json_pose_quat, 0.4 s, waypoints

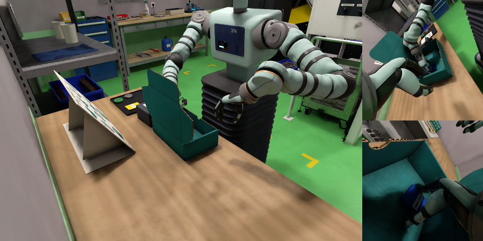R 512 171 819, 14 -1 -99, 4 100 0, 81, tips 13 -9 104, 18 87 105, 3 88 105. L 432 328 965, 3 -8 -100, -37 93 -9, 30, tips 12 -18 104, 18 -60 105, 3 -60 105. Base. Camera 926 765 1355, -49 -70 -52, -81 59 -4
{"right": {"position": [0.512, 0.171, 0.819], "rotation": [0.069, 0.019, 0.997, -0.002], "gripper": 0.081, "thumb": [0.013, -0.009, 0.104], "index": [0.018, 0.087, 0.105], "middle": [0.003, 0.088, 0.105]}, "left": {"position": [0.432, 0.328, 0.965], "rotation": [0.007, -0.188, 0.981, -0.043], "gripper": 0.030, "thumb": [0.012, -0.018, 0.104], "index": [0.018, -0.060, 0.105], "middle": [0.003, -0.060, 0.105]}, "base": [0.000, 0.000, 0.000]}

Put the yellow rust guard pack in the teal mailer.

{"right": {"position": [0.496, 0.156, 0.891]}}
